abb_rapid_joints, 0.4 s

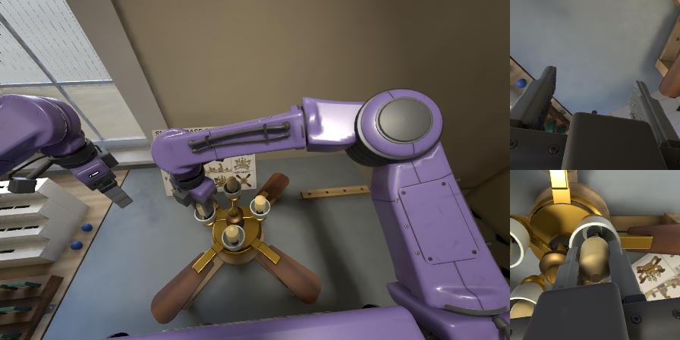R joints 124 -2 74 90 -28 -90 -37, 379 116 258, 0 0 -100, 55 84 0, 30. L joints 137 76 63 117 -26 -128 42, 410 329 311, 0 0 -100, -70 -72 0, 81. Torso joints 763. Base. Camera 129 -7 677, 66 -6 -75, -9 -100 0
T_ROB_R: MoveAbsJ [123.9,-2.0,74.3,90.2,-28.5,-90.1,-37.2], vmax, fine, tool0;
T_ROB_R: g_MoveTo 30.5;
T_ROB_L: MoveAbsJ [137.0,76.0,63.5,117.4,-26.1,-127.7,42.3], vmax, fine, tool0;
T_ROB_L: g_MoveTo 81.1;
Set_torso [762.8];
Set_base [0.0,0.0,0.0];

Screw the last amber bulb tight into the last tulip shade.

T_ROB_R: MoveAbsJ [137.4,-7.3,62.8,90.5,-15.6,-78.4,10.9], vmax, fine, tool0;
T_ROB_R: g_MoveTo 20.2;
T_ROB_L: MoveAbsJ [137.1,76.0,63.5,117.3,-25.9,-127.9,42.3], vmax, fine, tool0;
Set_torso [761.8];
Set_base [0.2,0.0,0.0];
